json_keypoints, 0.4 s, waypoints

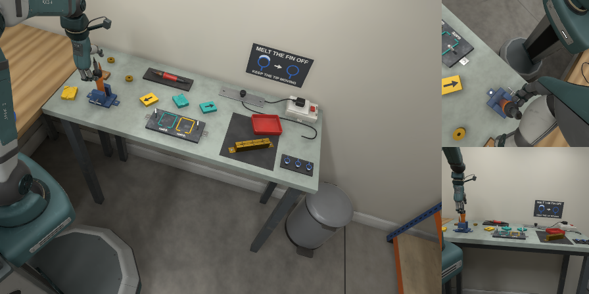R 503 234 155, 56 21 -80, -75 -29 -60, 66, tips 15 6 124, 23 88 125, 8 87 125. Base. Camera 23 -530 860, 55 27 -79, 59 -79 14
{"arm": {"points": [436.0, 208.3, 250.7, 535.5, 246.3, 180.6, 471.0, 221.6, 128.8], "thumb": [15.4, 5.9, 124.1], "index": [23.4, 87.6, 125.3], "middle": [7.8, 86.8, 124.6]}, "base": [0.0, 0.0, 0.000]}

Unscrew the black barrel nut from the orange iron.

{"arm": {"points": [431.8, 228.1, 251.2, 538.4, 232.2, 181.1, 469.3, 229.5, 129.3], "thumb": [15.4, 5.8, 124.1], "index": [23.5, 87.7, 125.3], "middle": [6.8, 88.0, 125.5]}, "base": [-0.1, 0.0, 0.000]}
